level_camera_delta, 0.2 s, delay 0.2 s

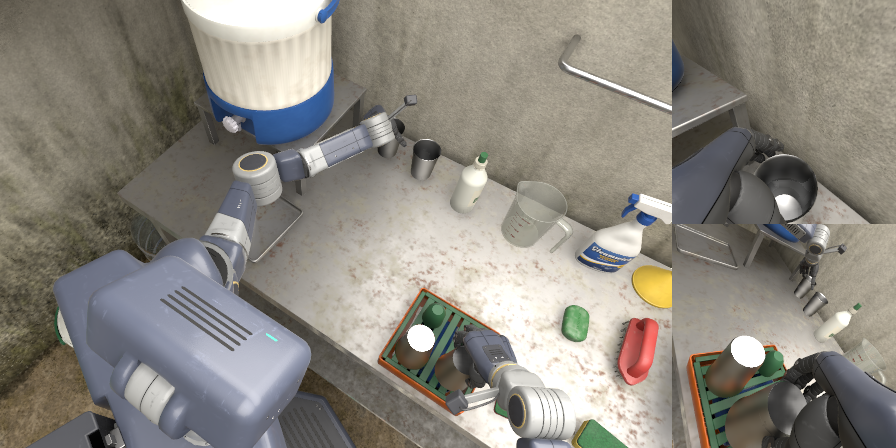R 259 844 206, -2 100 2, -10 -3 99, 52, tips 15 14 124, 22 82 125, 4 81 125, -12 74 122, -28 77 109. L 171 911 871, 51 82 26, 46 0 -89, 96, tips 15 13 123, 21 -106 124, 4 -106 125, -13 -107 122, -28 -105 102. Base. Camera 1009, 1 85 52, 100 -1 0

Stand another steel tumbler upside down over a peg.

R500535499500500500485t503531493i499481497m501489498r500500500l500501500 L499514500500500500500t501500500i500500500m500500500r500500500l500500501 B500500500
